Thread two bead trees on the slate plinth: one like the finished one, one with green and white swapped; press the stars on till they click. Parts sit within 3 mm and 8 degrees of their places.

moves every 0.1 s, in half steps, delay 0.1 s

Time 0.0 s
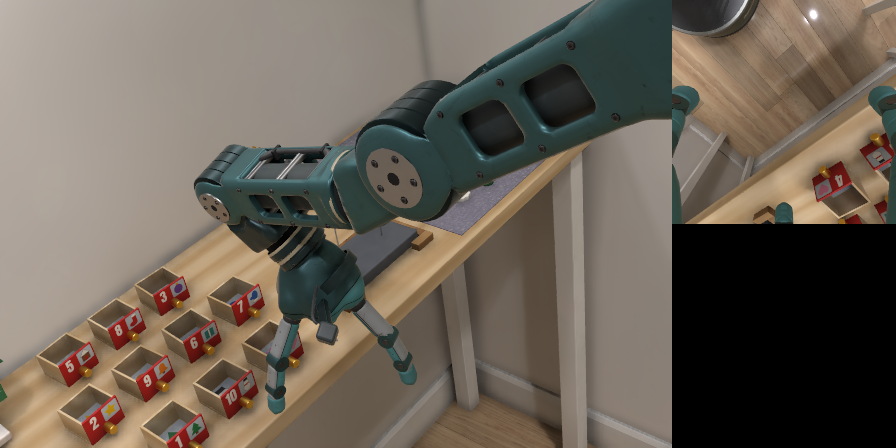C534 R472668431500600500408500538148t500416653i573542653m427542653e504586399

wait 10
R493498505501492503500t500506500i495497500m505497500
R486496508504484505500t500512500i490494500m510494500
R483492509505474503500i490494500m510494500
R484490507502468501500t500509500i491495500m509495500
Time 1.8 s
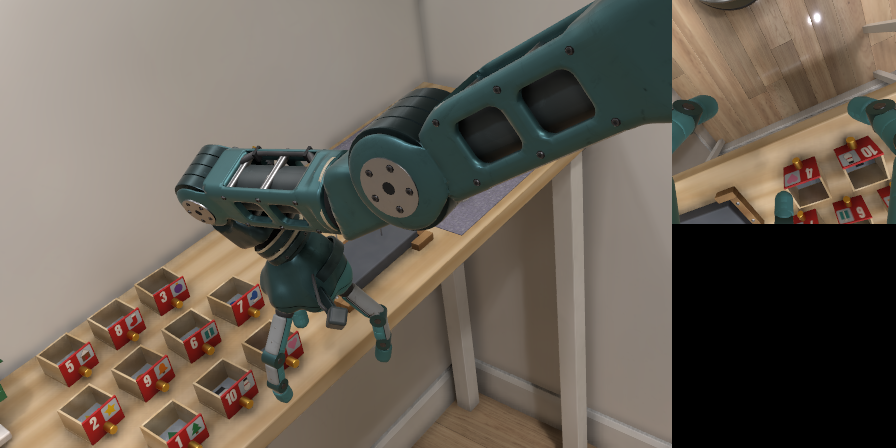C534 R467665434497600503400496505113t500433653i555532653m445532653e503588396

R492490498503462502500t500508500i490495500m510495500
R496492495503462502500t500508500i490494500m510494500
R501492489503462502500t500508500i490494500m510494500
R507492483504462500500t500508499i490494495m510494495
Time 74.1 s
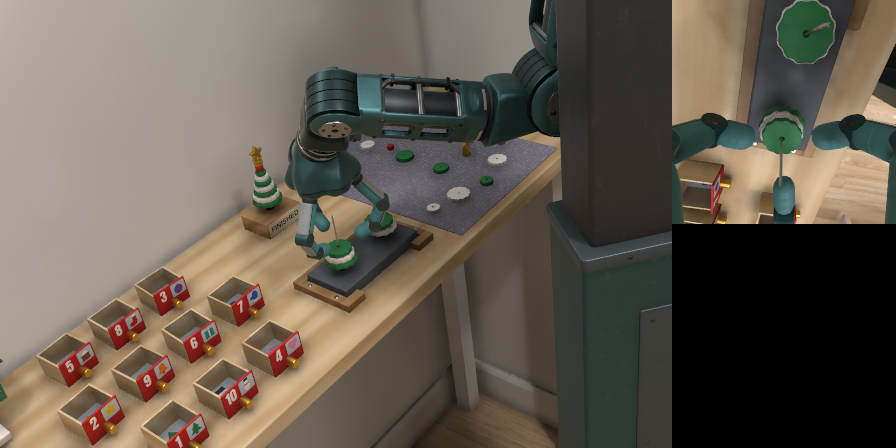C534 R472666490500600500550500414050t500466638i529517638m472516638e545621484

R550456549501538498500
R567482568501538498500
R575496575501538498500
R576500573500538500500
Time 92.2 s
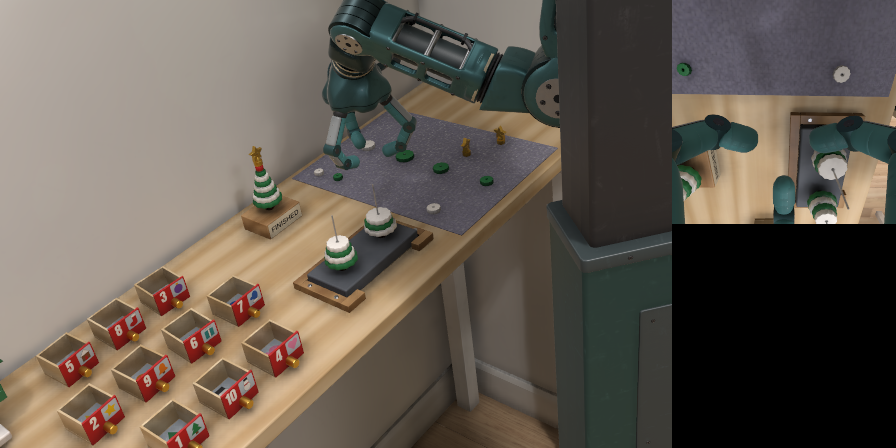C534 R486662534500600499531499405045t500469636i527515636m473516636e550622491

R529542595502516501500
R529540595503514499500
R529540595503514499500
R528542592502514501500
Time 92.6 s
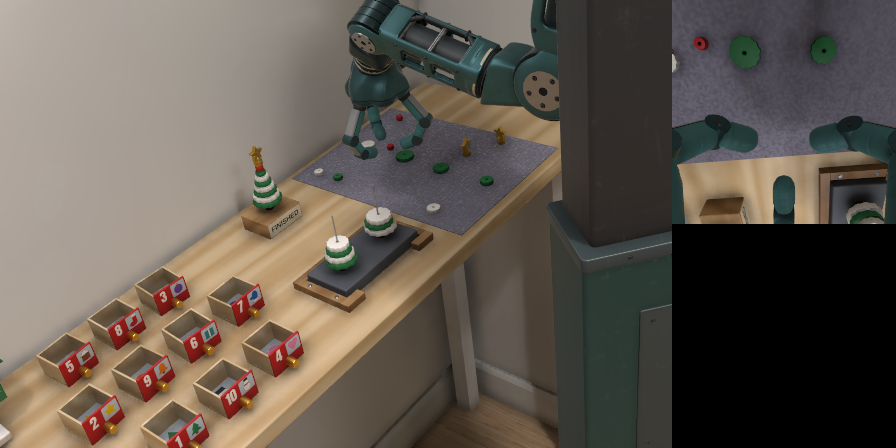C534 R493671554500600500521500402045t500469636i527515636m473516636e548621496

R527542587500514500500
R521540565500510500500
R511536541503506499500
R504522516
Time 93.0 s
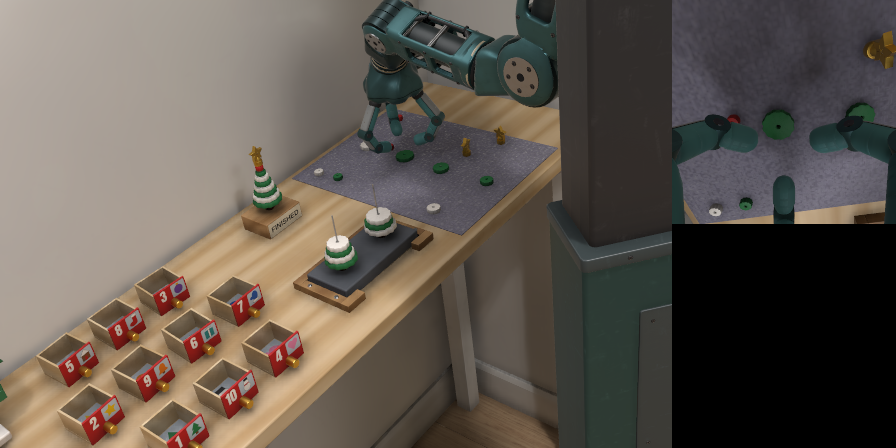C534 R497679567500600499514499401045t500469636i527515636m473516636e545620502

hold
hold
R501500498
R500502500t500501500i498499500m502499500
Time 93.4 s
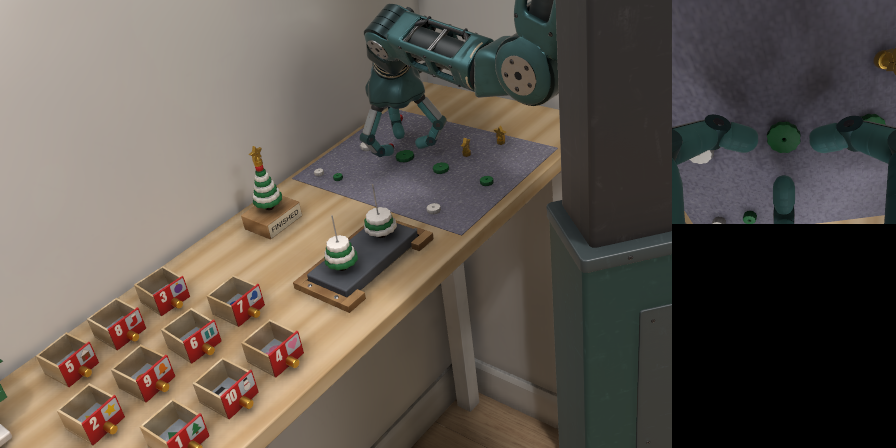C534 R498680568500600500513500401045t500469636i527515636m473516636e545620502

R499514497t500503500i496498500m504498500
R498526496
R500526496t500506500i496498500m504498500
R499516497i496498500m504498500
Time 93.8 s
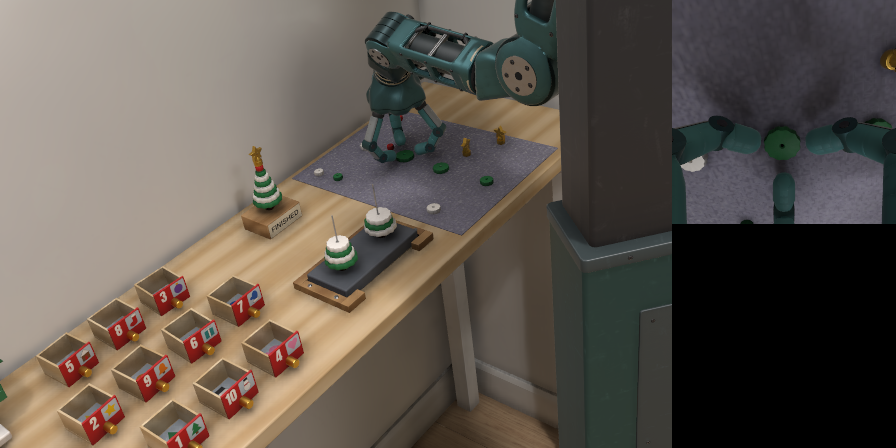C534 R497684568500600500513500401038t500472636i523513636m477513636e544620502

R501508498i496498500m504498500
Rt500503500i496498500m504498500
Rt500503500i496498500m504498500
Rt500503500i496498500m504498500
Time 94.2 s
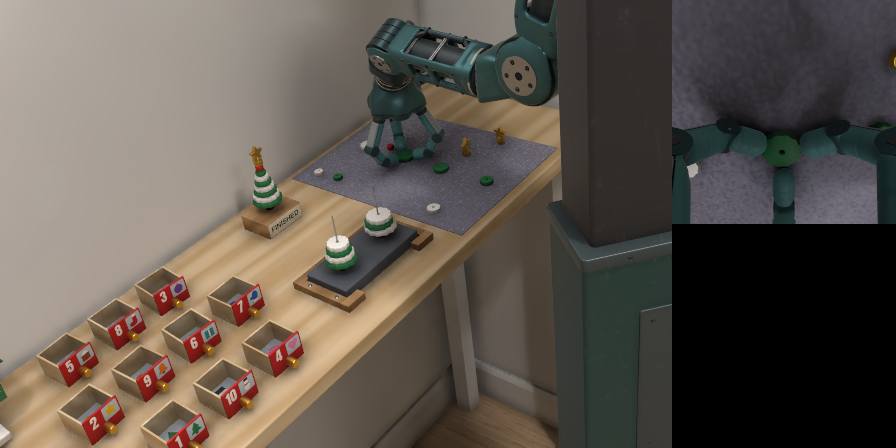C534 R497685567500600500514500401029t500476636i519511636m480511636e545620502

Rt500503500i496498500m504498500
Rt500499500i501500500m502499500
Rt500501499i497499498m502499498
R500498500t500502498i496498497m504498497
R498486499t500502499i497498498m502499498
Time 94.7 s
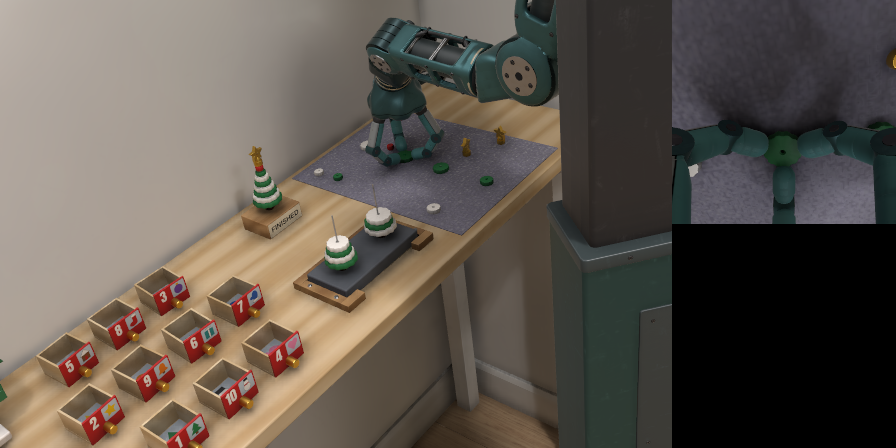C534 R497685567500600500513500401025t500477636i518510636m483510636e545620502

R498470492t500502499m502499499
R495450472500494500500
R491438447500486500500
R488440424500482500500i497498499
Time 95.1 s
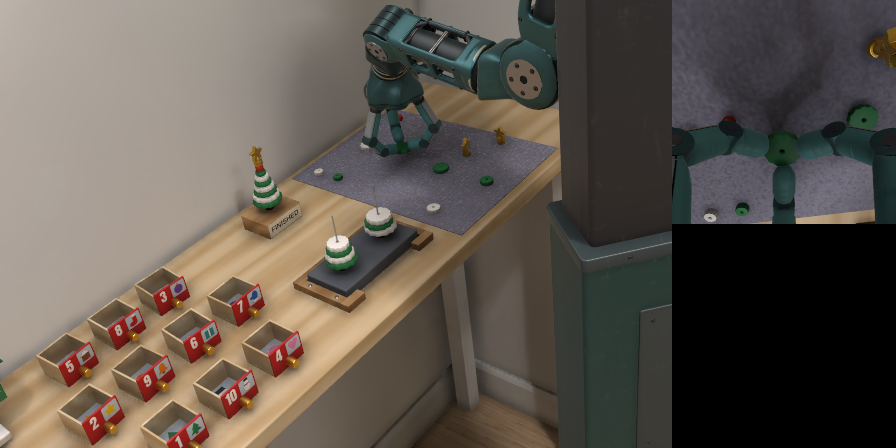C534 R496676562500600501518501402024t500478636i517510636m483510636e547621498

R486446411500480500500m503498499
R485452404498478499500t500503499
R484452403497478501500i496497498m503498498
R484452403497478501500i496497498m503498498
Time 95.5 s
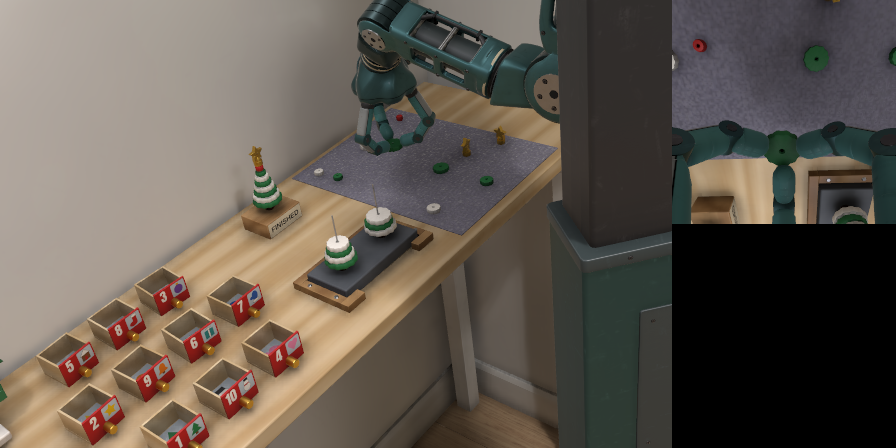C534 R493665543500600501532501405024t500478637i517510636m483510636e553622490

R484454403498478499500t500503498i496497498m503498498
R482458402498478499500i496497498m503498498
R482464402498478499500
R482478402498478499500
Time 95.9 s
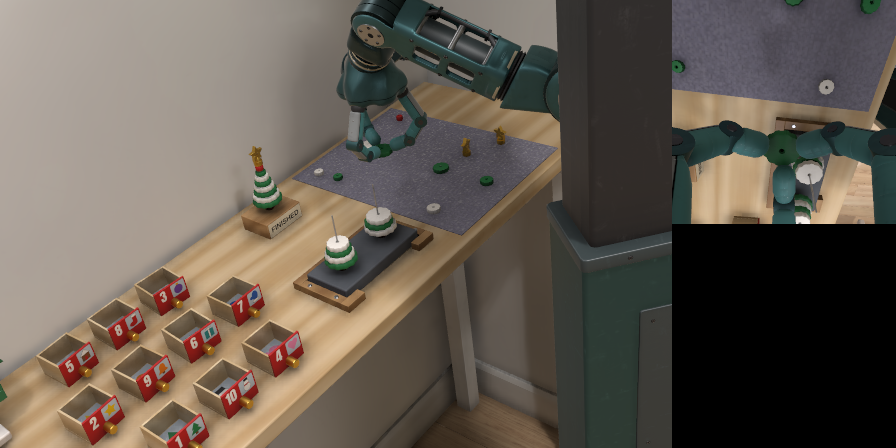C534 R489656523500600501547501412024t500478637i517510637m483510636e556622487

R485492406498482499500
R487500426498488499500
R491502451
R495502476
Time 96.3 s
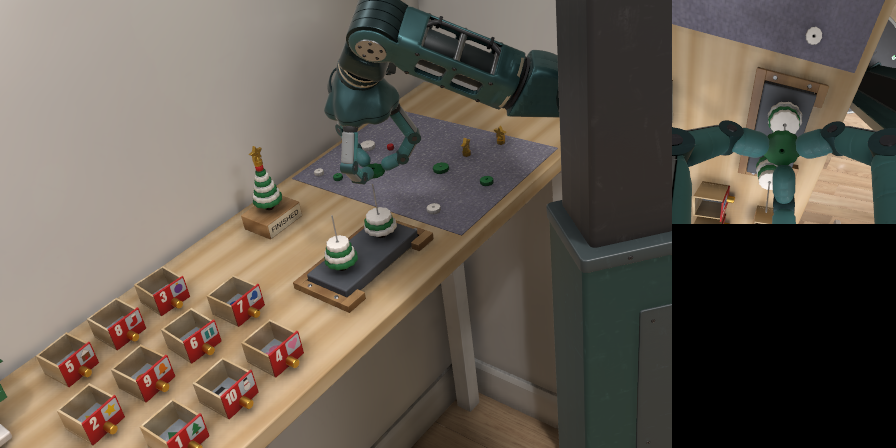C534 R487655508500600501555501416024t500478636i517510637m483510636e557622487

hold
hold
hold
R499506502i497497497m503497498
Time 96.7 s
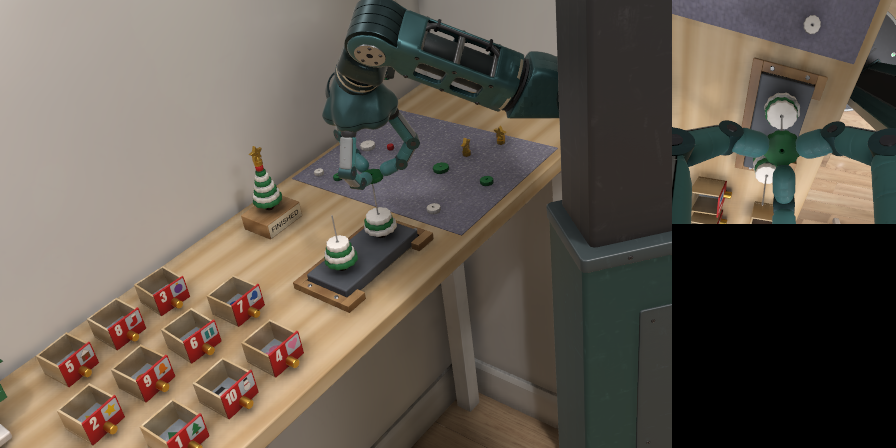C534 R486655507500600500555500416024t500478636i517510637m483510636e557622487

R497512501
R498514499i497497497m503497498
R500516500i497497497m503497498
R500524500t500502499i498497498m501498499
